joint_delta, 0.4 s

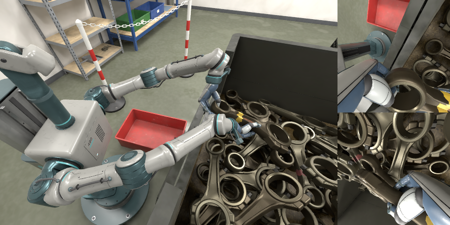R joints 109 -5 57 41 -82 -34 -125, 833 76 806, 95 28 15, 14 8 -99, 27, tips 15 38 118, 21 81 123, 3 79 126, -13 83 120, -29 73 108. L joints 100 27 114 51 -22 -138 -133, 650 121 840, 42 -70 -57, 66 -19 72, 0, tips 22 -53 113, 22 -60 121, 4 -54 126, -12 -47 117, -27 -50 106. Torso joints 474. Camera 473 -321 1357, -5 65 -76, 100 5 -2

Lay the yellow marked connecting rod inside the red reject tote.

R525507490519496514530484t503517491i500473496m502473492r500496499l502497500 L513505492515507492511500t498485491i499515494m501519490r501500500l500500500 T501
